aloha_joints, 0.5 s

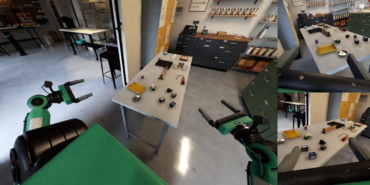R joints 18 19 -16 127 -130 50 -27, 573 -72 1076, 67 74 -7, 73 -63 27, 110. L joints -32 19 79 127 111 -66 116, 289 570 1080, 97 -22 -7, -23 -92 -33, 110. Torso joints 632. Camera 120 51 1430, 61 44 -66, 59 -81 0
[-0.559, 0.340, 1.371, 2.223, 1.943, -1.160, 2.025, 1.00, 0.319, 0.338, -0.283, 2.225, -2.278, 0.881, -0.467, 1.00, 0.632]

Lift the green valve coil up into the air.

[-0.373, 0.354, 1.128, 2.296, 1.630, -1.100, 1.143, 0.95, 0.379, 0.390, -0.333, 2.162, -2.120, 0.834, -0.615, 0.95, 0.632]
